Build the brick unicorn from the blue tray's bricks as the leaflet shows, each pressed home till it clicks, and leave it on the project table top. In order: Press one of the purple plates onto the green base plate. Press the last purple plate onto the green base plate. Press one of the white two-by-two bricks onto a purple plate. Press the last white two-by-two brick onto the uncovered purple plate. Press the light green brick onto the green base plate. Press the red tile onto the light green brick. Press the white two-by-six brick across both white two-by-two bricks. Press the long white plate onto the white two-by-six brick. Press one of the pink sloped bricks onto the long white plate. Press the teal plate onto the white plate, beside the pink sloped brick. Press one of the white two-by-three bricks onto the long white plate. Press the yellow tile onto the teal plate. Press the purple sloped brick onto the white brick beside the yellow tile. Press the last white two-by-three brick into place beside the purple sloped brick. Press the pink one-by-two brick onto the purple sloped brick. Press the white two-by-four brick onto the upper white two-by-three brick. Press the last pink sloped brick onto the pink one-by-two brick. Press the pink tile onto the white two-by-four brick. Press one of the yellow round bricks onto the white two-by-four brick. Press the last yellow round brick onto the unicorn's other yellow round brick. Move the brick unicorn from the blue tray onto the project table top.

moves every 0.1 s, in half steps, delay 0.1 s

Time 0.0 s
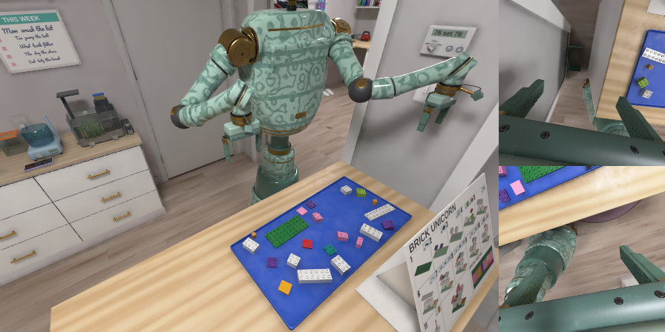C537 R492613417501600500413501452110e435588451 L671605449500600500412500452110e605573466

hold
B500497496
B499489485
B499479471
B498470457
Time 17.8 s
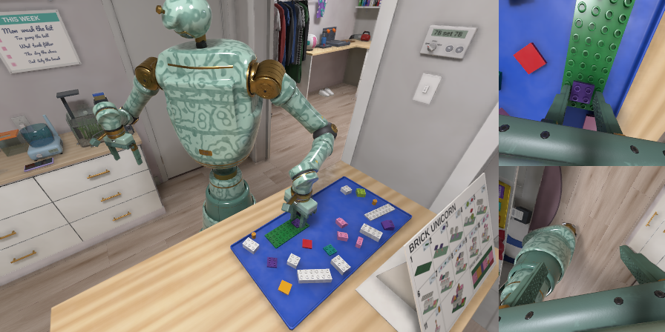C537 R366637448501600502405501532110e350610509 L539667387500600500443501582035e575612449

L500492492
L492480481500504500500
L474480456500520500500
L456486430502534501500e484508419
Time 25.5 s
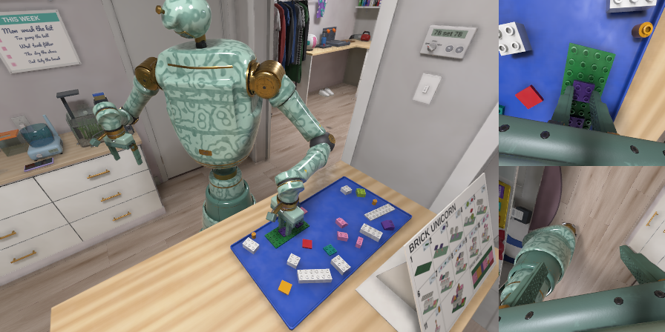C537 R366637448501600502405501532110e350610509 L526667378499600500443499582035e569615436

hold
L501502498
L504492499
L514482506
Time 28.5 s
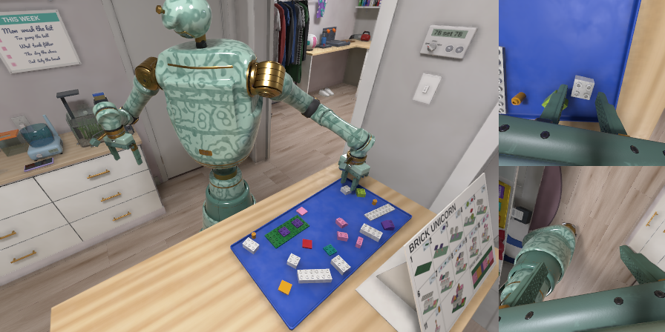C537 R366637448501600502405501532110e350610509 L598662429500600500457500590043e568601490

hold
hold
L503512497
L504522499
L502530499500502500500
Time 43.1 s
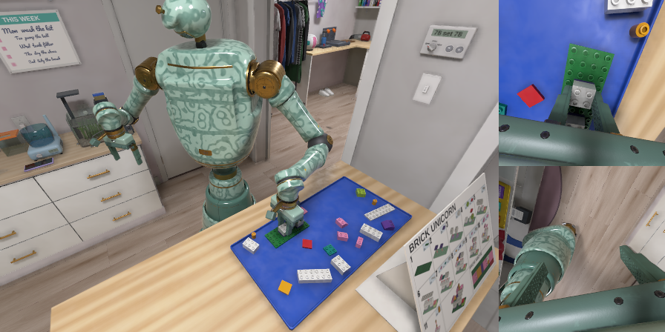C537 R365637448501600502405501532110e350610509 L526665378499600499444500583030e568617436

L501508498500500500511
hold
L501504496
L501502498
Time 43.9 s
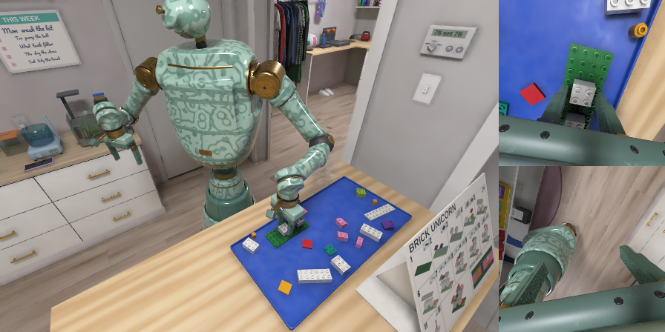C537 R366637448501600502405501532110e350610509 L526663378499600499444500583041e569616436

L549450523502490499503e551454522
L574470536502486501500e546460557
L589494546501480502500e533470588
L596504548500476500500e518478601
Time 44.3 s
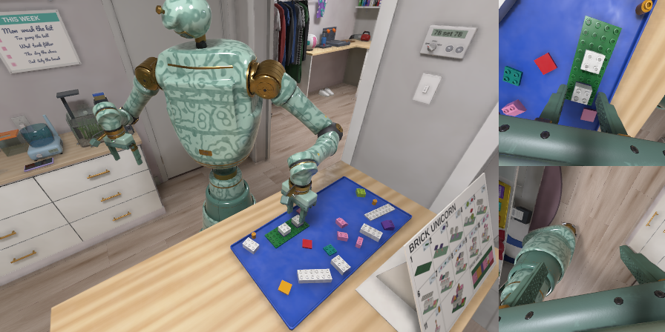C537 R366637448502600502405501532110e350610509 L535655383499600499439500579044e577609442

L600504549502474499500e506482603
L603506550502470499500e496484597
L603506550501468498500e488486593
L603506550501468498500e484488584
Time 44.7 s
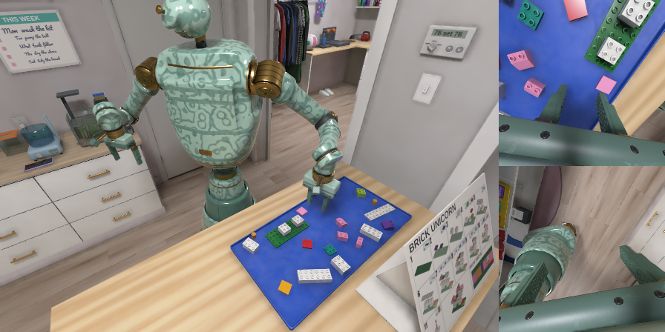C537 R365637448502600502405501532110e350610509 L559654396498600499422499563044e578606462

L603506550502468499500e479488577
L601506551502468499500e479488569
L601506551501470498500e481486560
L601506551501472498500e482488551
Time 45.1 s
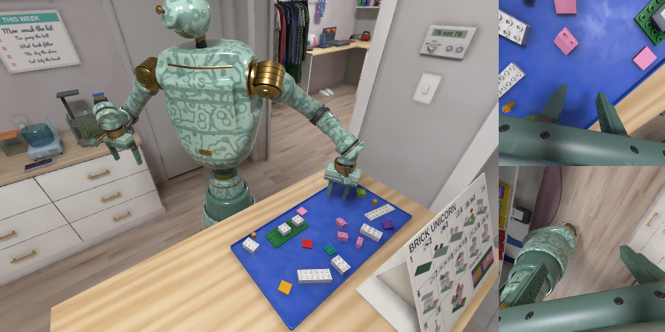C537 R366637448501600502405501532110e350610509 L580654407499600499410499543044e575604476

L603506552502472499500e482490543
L602506553502474499500e486490536
L599510552501478498500e488492529
L582524542501484498500e485504519
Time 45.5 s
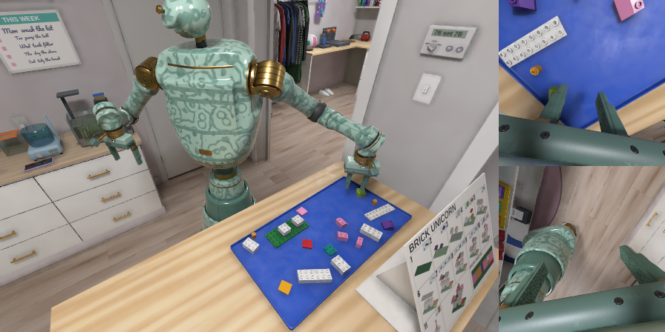C537 R366637448501600502405501532110e350610509 L601654419499600500403499525044e573602481

L561538530502490499500
L534542517
L514534504
L504522501
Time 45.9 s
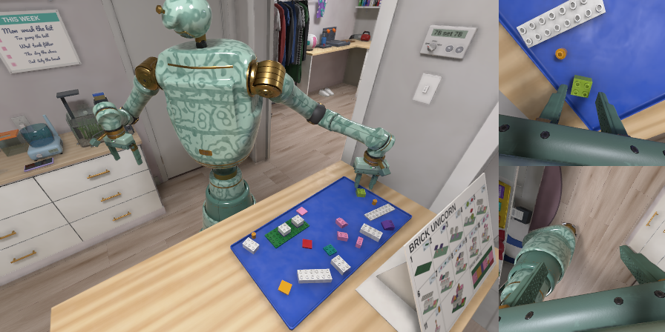C537 R366637448501600502405501532110e350610509 L612661425499600500402499519044e572604480

hold
hold
hold
L503514497
L502524499
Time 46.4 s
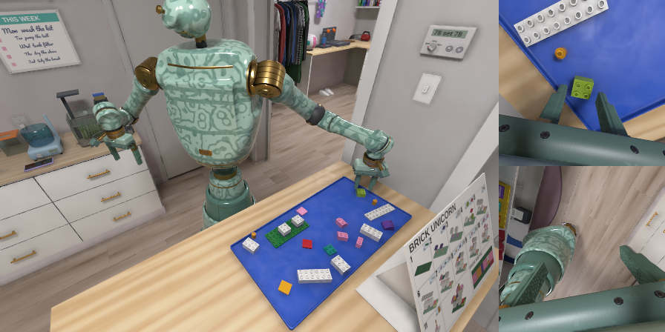C537 R366637448501600502405501532110e350610509 L612662425500600500402500519044e571605480

L502530499
L504532499
L503526497
L501518498
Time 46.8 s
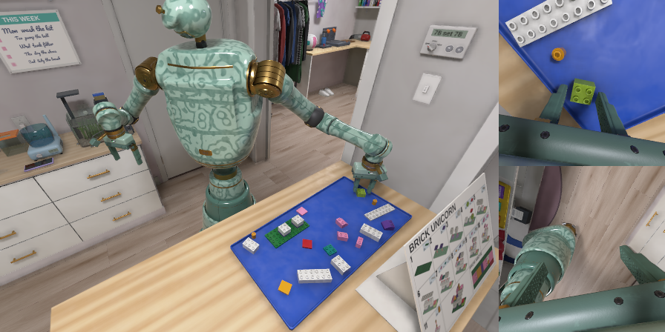C537 R365637448501600502405501532110e350610509 L612667425499600500402499519044e570607479

hold
hold
hold
L503506497500500500460
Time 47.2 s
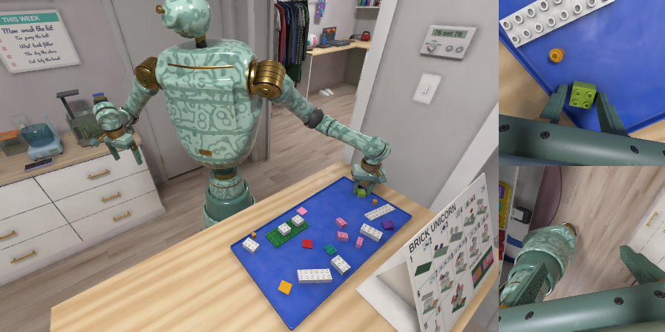C537 R365637448501600502405501532110e350610509 L612669425500600500402500519044e569608478

L503506497500500500460
L501504498500500500467
hold
hold
hold
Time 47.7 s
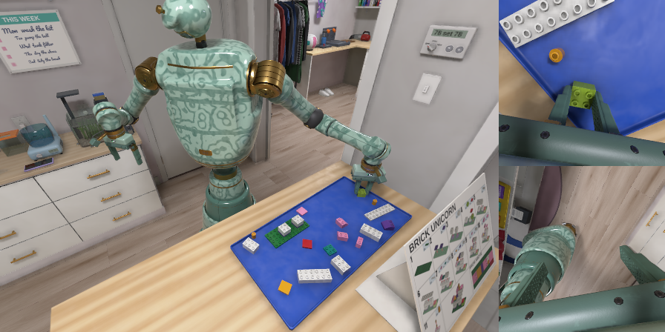C537 R366637448501600502405501532110e350610509 L612669425500600500402500519030e569608479

L501488496
L494472493e495488526
L464466477500506500500
L432470462500510500500
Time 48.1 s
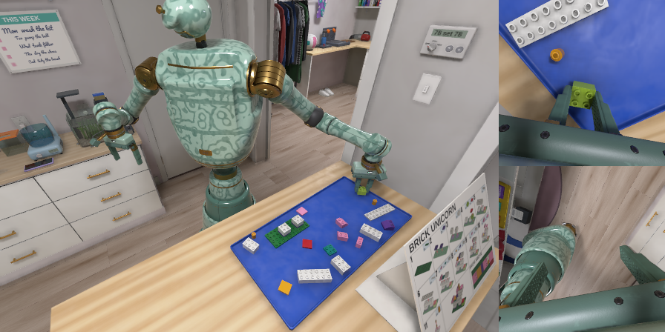C537 R366637448501600502405501532110e350610509 L610664424500600500402500519030e570607480

L413480453501516502500
L405490447501520502500e493500512
L402496446501522502500e496504501
L402498446501524502500e502502493
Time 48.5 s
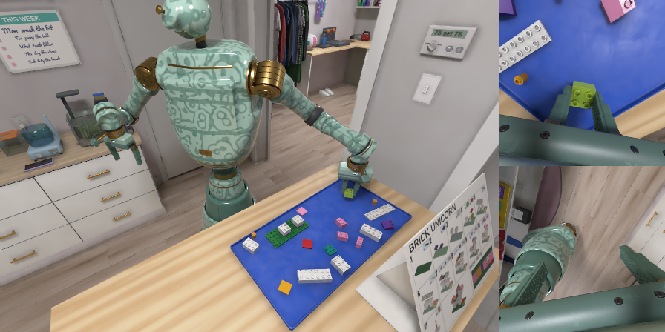C537 R366637448501600502405501532110e350610509 L591659414501600500405501532030e570606481

L402498446501526502500e506502486
L402496446501528502500e511502476
L402496446501528502500e514502464
L402498446501528502500e517502453
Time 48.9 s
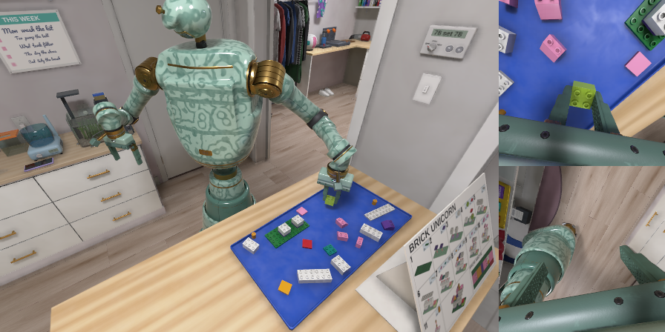C537 R365637448501600502405501532110e350610509 L569658403501600500413500550030e572608474

L402500446499528502500e516504441
L400500446501530502500e514506429
L400500446501528502500e509508418
L402502446501526502500e498510411
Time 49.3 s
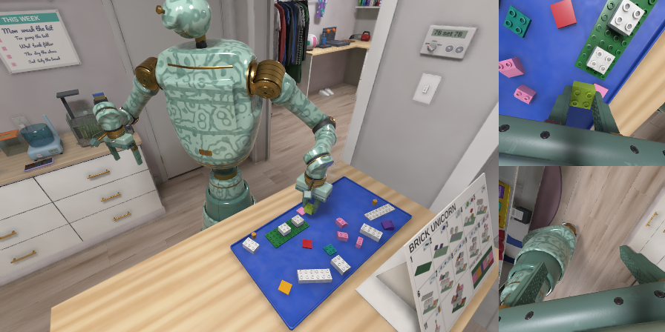C537 R366637448501600502405501532110e350610509 L548657392501600501426500567030e576609459

L402504444499524502500e487512408
L404504445499522502500e474516407
L407510447501518502500e457524413
L412516449501514502500e444530425
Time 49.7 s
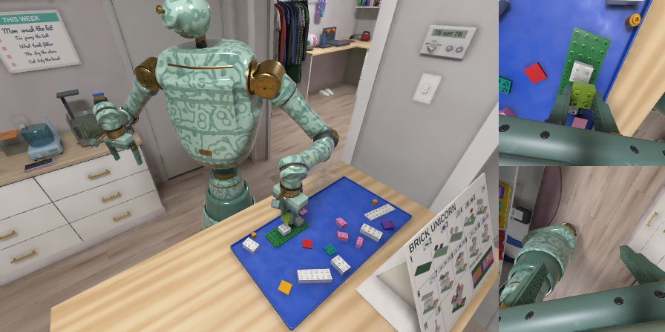C537 R366637448501600502405501532110e350610509 L526657381500600500439500579030e573613438

L434530461498510501500
L461544476
L486538488
L498524494
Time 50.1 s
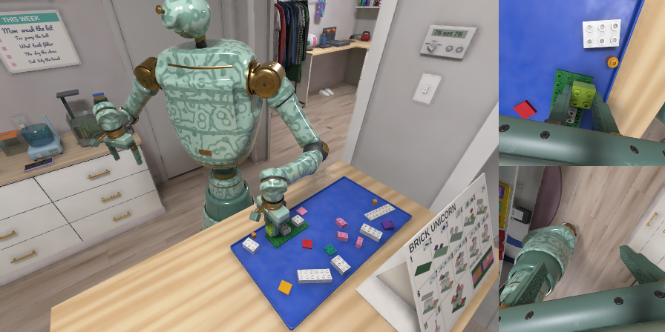C537 R365637448501600502405501532110e350610509 L514663375500600500444500583030e562619428

L501514498
hold
hold
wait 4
L501508496
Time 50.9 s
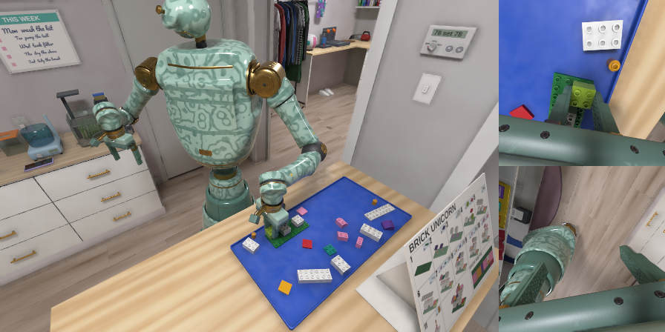C537 R366637448501600502405501532110e350610509 L514664375500600500444500583030e560620429

L501514496
L501516498
L501516498
hold
